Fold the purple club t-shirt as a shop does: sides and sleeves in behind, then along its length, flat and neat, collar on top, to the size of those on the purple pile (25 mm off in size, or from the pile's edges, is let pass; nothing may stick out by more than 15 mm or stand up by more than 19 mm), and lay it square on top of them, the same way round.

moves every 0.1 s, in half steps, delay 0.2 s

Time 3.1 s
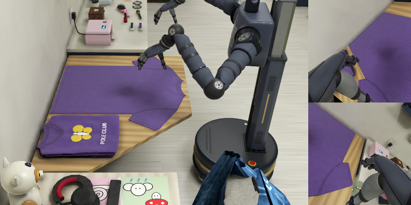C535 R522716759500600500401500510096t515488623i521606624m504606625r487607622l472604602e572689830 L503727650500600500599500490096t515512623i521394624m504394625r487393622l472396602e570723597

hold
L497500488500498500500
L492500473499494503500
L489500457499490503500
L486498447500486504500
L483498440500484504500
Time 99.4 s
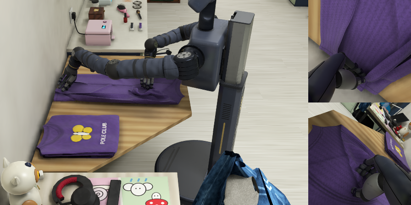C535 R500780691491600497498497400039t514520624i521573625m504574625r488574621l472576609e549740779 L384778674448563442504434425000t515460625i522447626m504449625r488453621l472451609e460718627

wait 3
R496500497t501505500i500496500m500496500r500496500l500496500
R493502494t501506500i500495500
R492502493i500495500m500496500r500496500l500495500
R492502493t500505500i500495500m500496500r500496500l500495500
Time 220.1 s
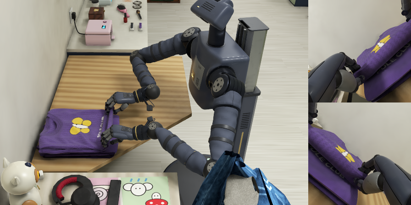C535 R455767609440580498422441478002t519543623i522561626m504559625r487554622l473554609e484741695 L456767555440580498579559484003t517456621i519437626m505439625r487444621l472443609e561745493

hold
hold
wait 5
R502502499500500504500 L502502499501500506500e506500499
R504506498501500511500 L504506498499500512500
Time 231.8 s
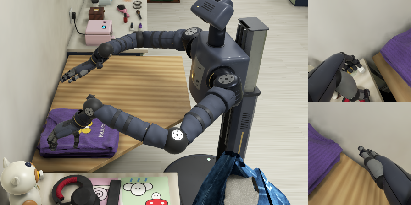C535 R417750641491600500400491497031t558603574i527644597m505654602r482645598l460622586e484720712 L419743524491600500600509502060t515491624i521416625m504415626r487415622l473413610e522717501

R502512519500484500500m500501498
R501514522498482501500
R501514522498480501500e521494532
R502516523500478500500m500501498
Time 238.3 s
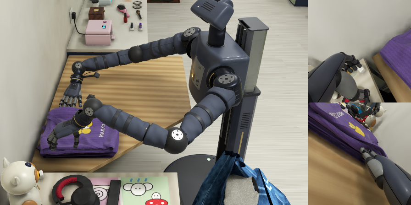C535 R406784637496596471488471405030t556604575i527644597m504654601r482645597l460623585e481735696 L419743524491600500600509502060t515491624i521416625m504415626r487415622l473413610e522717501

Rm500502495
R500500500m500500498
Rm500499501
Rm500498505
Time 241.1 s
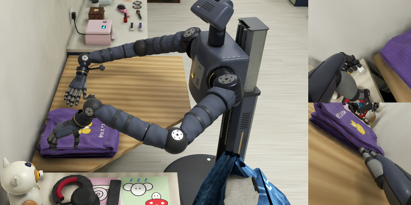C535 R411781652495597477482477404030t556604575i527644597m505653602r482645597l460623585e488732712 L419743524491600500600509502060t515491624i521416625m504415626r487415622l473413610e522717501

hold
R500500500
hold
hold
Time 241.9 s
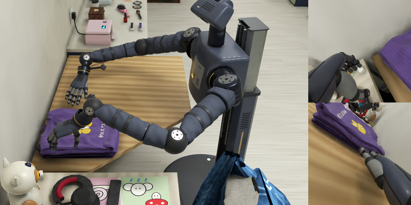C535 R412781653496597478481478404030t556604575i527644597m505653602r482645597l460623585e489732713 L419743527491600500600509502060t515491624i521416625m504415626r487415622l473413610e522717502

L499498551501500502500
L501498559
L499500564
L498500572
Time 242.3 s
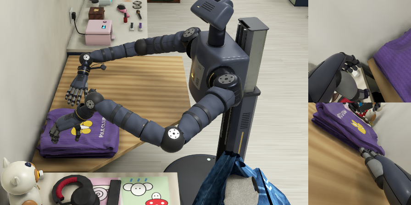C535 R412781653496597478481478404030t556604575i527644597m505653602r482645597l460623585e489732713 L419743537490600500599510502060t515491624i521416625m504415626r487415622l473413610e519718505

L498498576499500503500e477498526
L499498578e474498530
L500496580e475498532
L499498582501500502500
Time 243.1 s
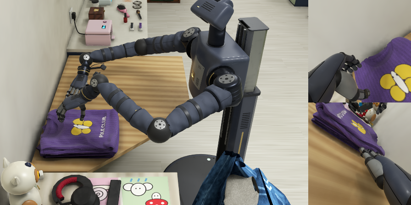C535 R412781653496597478481478404030t556604575i527644597m505653602r482645597l460623585e489732713 L418743571488599500599512502060t515491624i521416625m504415626r487415622l473413610e507718520

L498498567499500503500
L500498562
L500500553e484490532
L500500547e487490528
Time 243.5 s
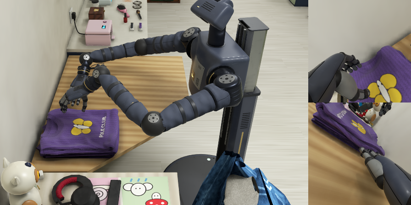C535 R412781653496597478481478404030t556604575i527644597m505653602r482645597l460623585e489732713 L418742586487599500599513502060t515491624i521416625m504415626r487415622l473413610e503718529

L499498536e491498524
L500498529
L500498515
L500500504
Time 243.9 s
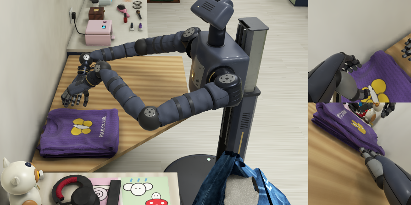C535 R412781653496597478481478404030t556604575i527644597m505653602r482645597l460623585e489732713 L418742594487599500599513502060t515491624i521416625m504415626r487415622l473413610e500717535

hold
hold
R498498501 L496502497
R496494500500498500500 L492506493
R492492497 L487510486501500497500
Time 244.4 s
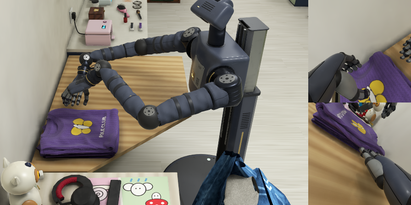C535 R412781653496597478481478404030t556604575i527644597m505653602r482645597l460623585e489732713 L418742595486599500599514502060t515491624i521416625m504415626r487415622l473413610e500717535

R491494495498498501500 L483514483
R490494493498496501500 L481518482500500496500
R489492494 L478522482500500496500
R489492494498498501500 L475526481499500494500
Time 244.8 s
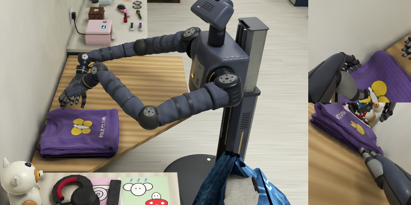C535 R410780652496597477484477404030t556604575i527644597m505653602r482645597l460623585e487732711 L414745592489599500599511502060t515491624i521416625m504415626r487415622l473413610e500718536

R490494493497496499500 L475528481499500494500
R491496491497496499500 L477530480499500494500
R490496489498496501500 L478534482501500493500
R492496488498496501500 L482538486501500493500
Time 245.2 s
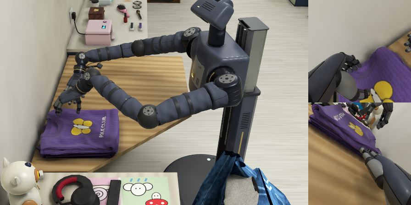C535 R408779651497597475486475404030t556604575i527644597m505653602r482645597l460623585e484731707 L409752587494600500600506502060t515491624i521416625m504415626r487415622l473413610e499718538

R493498490498496501500 L486538489500500496500
R496500491 L489538492
R497502488 L491536495499500498500
R498502490498498501500 L493534494
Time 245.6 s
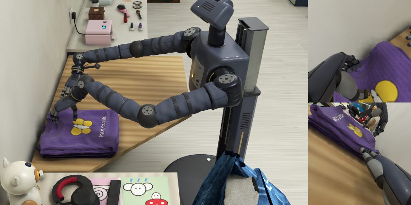C535 R406778649497597474489474404030t556604575i527644597m505653602r482645597l460623585e482731703 L406760585498600500600502502060t515491624i521416625m504415626r487415622l473413610e499721541

R498504490 L494534496
R499504487 L496532497
R499504489 L497526499
R501504493 L500518500
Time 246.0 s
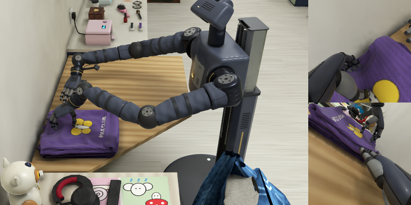C535 R405779646497596473490473404030t556604575i527644597m505653602r482645597l460623585e482731701 L404767584499600500600501502060t515491624i521416625m504415626r487415622l473413610e499723543

R499504494 L500514500
L500508500
R499500498498498501500
hold
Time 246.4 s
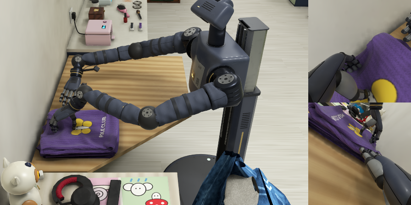C535 R405780645497596473490473404030t556604575i527644597m505653602r482645597l460623585e481731700 L404770584499600500600501502061t515491624i521416625m504415626r487415622l473413610e499725544

R500500500499500498500
hold
hold
R501502497
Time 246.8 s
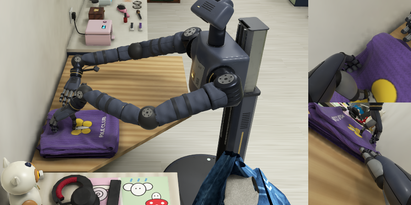C535 R405780645497596472490472404030t556604575i527644597m505653602r482645597l460623585e481731699 L404770584499600500600501502060t514491624i521416625m504415626r487415622l473413610e499725544

R499504494
R499506494 Lt501499500
R499508494
R500510496
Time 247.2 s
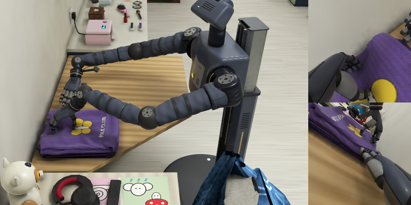C535 R405781644497596472490472404030t556604575i527644597m505653602r482645597l460623585e481732698 L404770584499600500600501502060t515491624i521416625m504415626r487415622l473413610e499725544

R500510496
R500510496
R500510496 Lt502500500
R501508493
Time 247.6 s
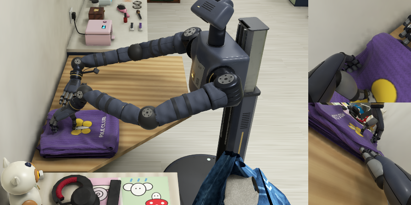C535 R405783643497596472490472404030t556604575i527644597m505653602r482645597l460623585e481732697 L404770584499600500600501502060t515491624i521416625m504415626r487415622l473413610e499725544

R500506491
R501506488
R500506487
R500504487
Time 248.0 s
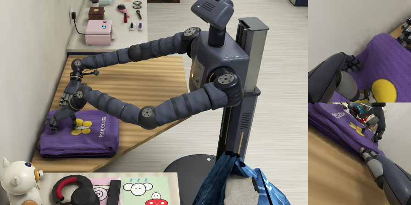C535 R406784641497596472490472404030t556604575i527644597m505653602r482645597l460623585e481733696 L404770584499600500600501502060t515491624i521416625m504415626r487415622l473413610e499725544

R499504487 Lt501500501
R500504487
R500502485
R501502484
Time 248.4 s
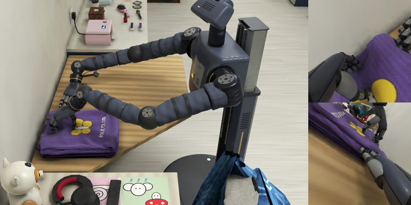C535 R406785638497596472490472405030t556604575i527644597m505653602r482645597l460623585e481734695 L404770584499600500600501502060t515491625i521416625m504415626r487415622l473413610e499725544

R500502485m500500501
R500504485 Lt501498500i500502500m500501500r500506500l500506500
R500502485 Lt501492499i499505500m500503499
R500502487e496494497 Lt501486498i499508499m500505499r500505500
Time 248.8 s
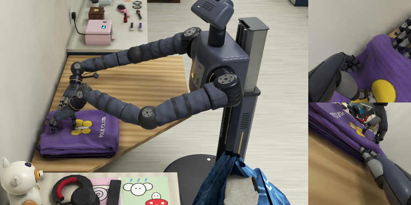C535 R406785635497596472490472405031t556604575i527644597m505655601r482645597l460623585e480734693 L404770584499600500600501502060t515490625i521416625m504416626r487417622l473415610e499725544

R500502485i499500500m499498502 Lt501489499r500504500l500503499
R499502487 Lt501493500i500505500m500504500r500505500l500505500
R500504487i500499499m500499501 Lm500504500r500506500l500505500
R500504487m500498501r500499501 L499504498t500498500r500505500l500504500
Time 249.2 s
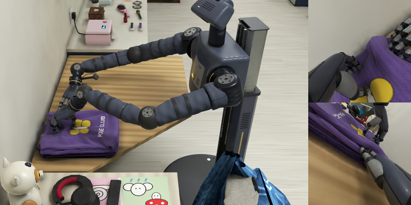C535 R406785632497596472490471405030t556604575i526644597m504654602r482645597l460623585e480734692 L405770584499600500600501502045t515482624i520424625m504421625r487423622l473422609e499725544

R500504485 Lm500503500r500504500l500504500
R499502487i500499501 Lt500499500i500501500r500503500
R499502489i500500501m501498502 Ll500502500
R499502489
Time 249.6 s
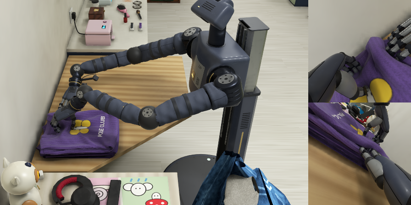C535 R406785630497596471490471405029t556604575i526643596m504653601r482645597l460623585e479734691 L405770584499600500600501502042t515482624i521426625m504425625r487429622l473427609e500725544

R499504489 Lr500501500l500501500
R499504489m501499503 Lm500501501
R498502492 Lt500499500l500501500
R499502494
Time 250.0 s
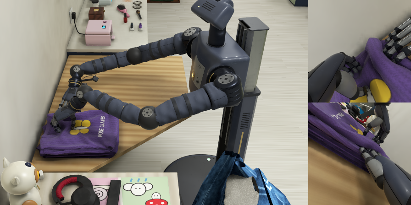C535 R406785628497596471490471405030t556604575i526643596m504654601r482645597l460623585e479734690 L405770584499600500600501502042t515483624i521426625m504425625r487431622l473428609e499725544

Rm500498502 Li500501500r500501500l500501500
Lm500501500
hold
Rm500498501 Ll500501500
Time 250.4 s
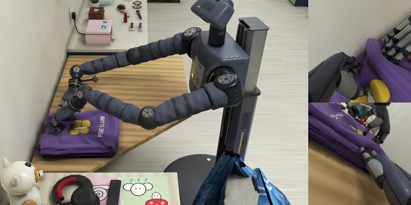C535 R406784627497596471490471405029t556604575i526643597m505652604r482645598l460623585e479734689 L405770584499600500600501502041t515483624i521427625m504426626r487432622l472429609e499725544

Rm500498500
R500502500
R500494500m500500497
R500488500m500501498
R500484500m500499500 Lt500498500
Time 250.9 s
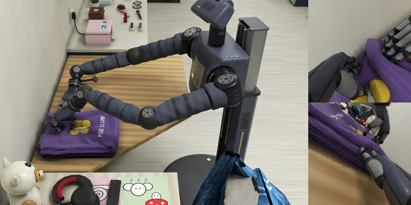C535 R406784627497596471490471405029t556604575i526643597m504652602r482645598l460623585e479734690 L404770584499600500600501502041t515483624i521427625m504427626r487432622l472430609e500725544

R499482503m500499502
R497484508
R497488512m500500502 Lr500501500
R500490518m500501500
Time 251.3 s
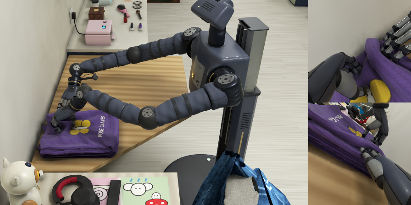C535 R406781627497596472490472404029t556604575i526643597m504652602r482644598l460623585e479732691 L404770584499600500600501502041t515483624i521427625m504427626r487432622l472430609e500725544

R500492524m500502499
R499496527
R498498525
R498498525
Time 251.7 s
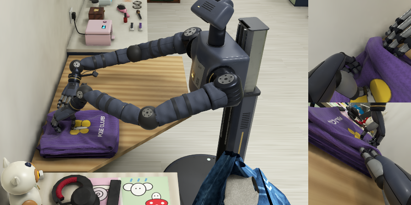C535 R406779632497596472490472404030t556604575i526643597m504654602r482644598l460623585e480732694 L404770584499600500600501502041t515483624i521427625m504427626r487433622l472430609e499725544

R499498527m500501499
R499500527
R498500525m500501499
R498498525m500501499
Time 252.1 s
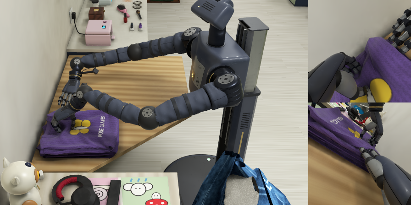C535 R406778638497596472490472404030t556604575i526643597m504654601r482644598l460623585e480731697 L404770584499600500600501502041t515483624i521427625m504427626r487433622l472430609e499725544

R498498525
R498498525
R499498522
R499498521e504490514
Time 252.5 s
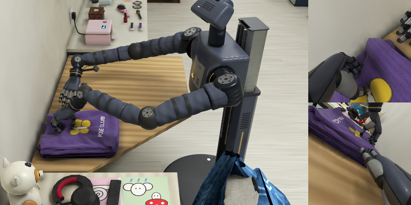C535 R406778643497596472490472404030t556604575i526643597m504655600r482644598l460623585e481731699 L404770584499600500600501502041t515483624i521427625m504427626r487433622l472430609e499725544

R499498521
R499496521
R500498515
R500498515
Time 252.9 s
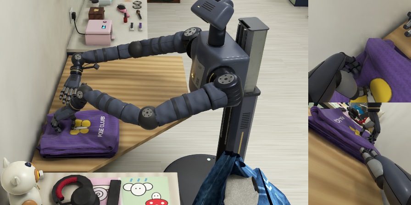C535 R405777648497596472490472404030t556604575i526643597m504655600r482644598l460623585e481730702 L405770584499600500600501502041t515483624i521427625m504427626r487433622l472430609e499725544

R499500512
hold
hold
hold
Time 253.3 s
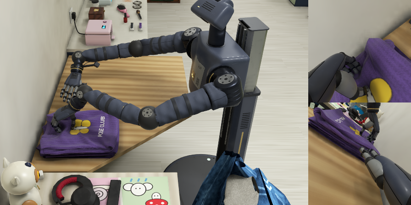C535 R405777651497596472490472404030t556604575i526643597m504655600r482644598l460623585e482729702 L404770584499600500600501502041t515483624i521427625m504427626r487433622l472430609e499725544

R498492492
R494484483503500501500
R493480475503498501500
R491480471503498501500
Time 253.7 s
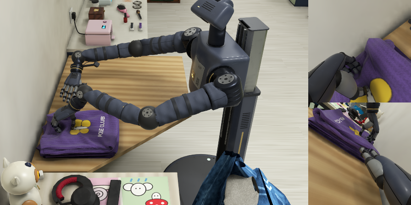C535 R405775649497596473490473404030t556604575i526643597m504655600r482644598l460623585e481729702 L404770584499600500600501502041t515483624i521427625m504427626r487433622l472430609e499725544

R492482468504498498500
R492484468
R492486464502500499500
R493492461503500501500
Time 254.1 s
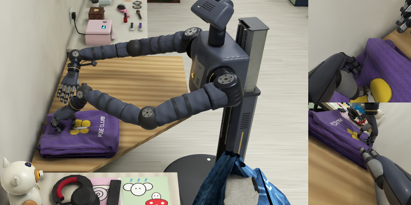C535 R403771643498597475491475404030t556604575i526643597m504655600r482644598l460623585e478726697 L404770584499600500600501502041t515483624i521427625m504427626r487433622l472430609e499725544

R493496457
R495498456
R497500455
R495500456
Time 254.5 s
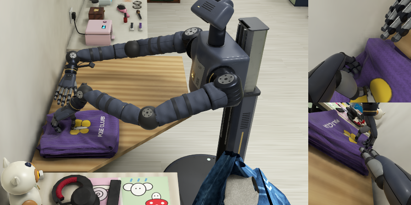C535 R402770634498597476491476403030t556604575i526643597m504655600r482644598l460623585e476725691 L404770584499600500600501502041t515483624i521427625m504427626r487433622l472430609e499725544

R496500458
R496500462
R496504469
R497510470
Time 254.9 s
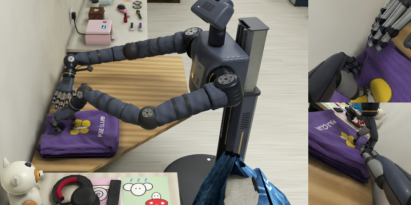C535 R401770625498597476491476403030t556604575i526643597m504655600r482644598l460623585e475725685 L404770584499600500600501502041t515483624i521427625m504427626r487433622l472430609e499725544

R497516475
R498520481
R499518489
R498516496
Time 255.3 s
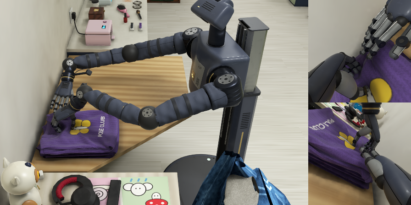C535 R401773619498597476491476403030t556604575i526643597m504655600r482644598l460623585e474725679 L404770584499600500600501502041t515483624i521427625m504427626r487433622l472430609e499725544

R500514500
R500514500
R499512503
R499512503
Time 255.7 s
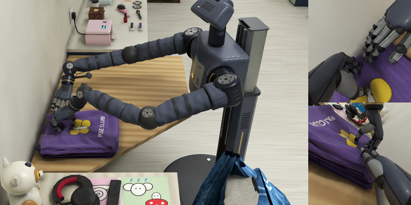C535 R401776619498597476491476403030t556604575i526643597m504655600r482644598l460623585e474726678 L404770584499600500600501502041t515483624i521427625m504427626r487433622l472430609e499725544

R500514504
R499514507
R500512509
R501510511
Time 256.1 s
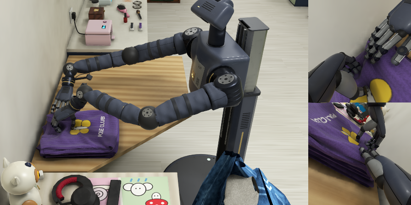C535 R401779620498597476491476403031t556604575i526643597m504655600r482644598l460623585e475727677 L404770584499600500600501502041t515483624i521427625m504427626r487433622l472430609e499725544

R500508513
R498506514
R498506514
R500504513
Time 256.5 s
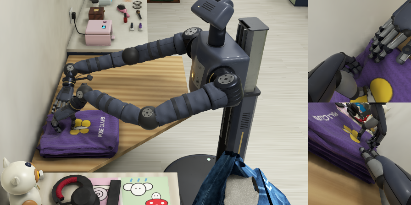C535 R401780623498597476491476403031t556604575i526643596m504655600r482644598l460623585e475728678 L404770584499600500600501502041t515483624i521427625m504427626r487433622l472430609e499725544

R500504513
R499502512i501500501r500501500
R499502507
hold
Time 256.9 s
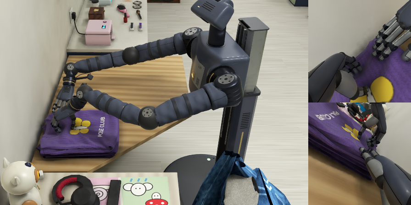C535 R401781625498597476491476403031t556604575i527645595m504655600r482645597l460623585e475728679 L404770584499600500600501502041t515483624i521427625m504427626r487433622l472430609e499725544

Ri500498503
hold
Ri500499502r500499501 L499504498
Ri500499500 L499496498e499492494
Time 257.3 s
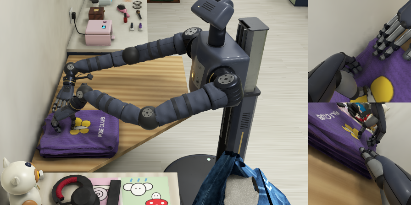C535 R401781626498597476491476403031t556604575i527645596m504656600r482646597l460623585e475728680 L404770584499600500600501502041t515483624i521427625m504427626r487433622l472430609e499725544

Rr500499500 L499486498
L501476497i500501500m500501500
Ri500500499 L502470499l500501500
L501468497t500502500i500496500m500496500r500490500l500490500
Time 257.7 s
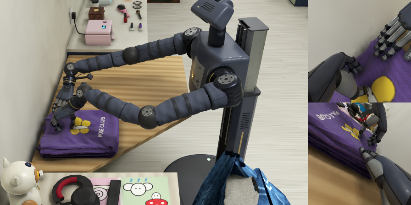C535 R400781626498597476491475403031t556604575i527643598m504656600r483645597l460623585e475728680 L405767584499600500600501502039t515481624i521427625m504427626r487433622l472430609e499723543

R501502502 L503470496t500509500i500488500m500488500r500488500l500484500
Ri500500498 L503472492501500502500t500509500r500488500
Ri500500498 L505472487r500491500l500492499
Ri501502495r500500501 L507472477501500502500r500494500
